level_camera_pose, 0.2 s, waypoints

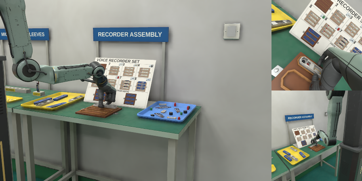R -170 387 1476, -1 100 0, 41 0 91, 22, tips 22 28 129, 23 84 130, 8 54 76, -14 52 67. Base. Camera 399, 0 19 98, 100 -1 0
R458597619499600500541500591022t500500500i500500500m500500500r500500500 B500500500

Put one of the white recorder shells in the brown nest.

R458595619499600500541500591022t501501500i500501500m500499501
